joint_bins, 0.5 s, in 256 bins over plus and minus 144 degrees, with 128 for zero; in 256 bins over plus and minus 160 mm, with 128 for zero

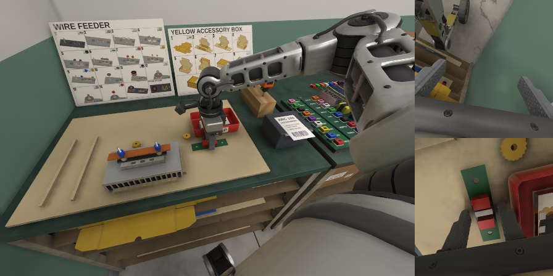R joints 105 51 -119 108 -86 71 -19, 424 -235 29, 0 0 -100, 95 -30 0, 42. L joints 132 -2 47 142 33 79 29, 20 375 246, 0 0 -100, 0 100 0, 110. Torso joints 283. Base. Head -30 45. Camera 110 -41 409, 61 -36 -70, -51 -86 0

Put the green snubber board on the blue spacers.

128 128 128 128 128 128 128 0 128 128 128 128 128 128 128 255 128 128 128 128 128 128
